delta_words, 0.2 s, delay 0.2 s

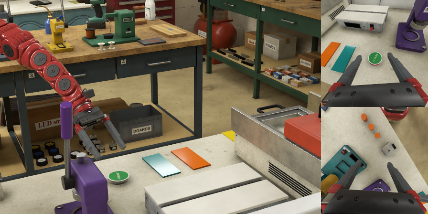R -480 565 1129, 0 100 0, 35 0 94, 80. L -160 641 1309, 55 61 -57, -72 -1 -70, 80. Camera 1607, -1 36 93, 100 2 0

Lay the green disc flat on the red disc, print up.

R away 1 L left 6 up 22 away 9 cw 1 tipleft 1
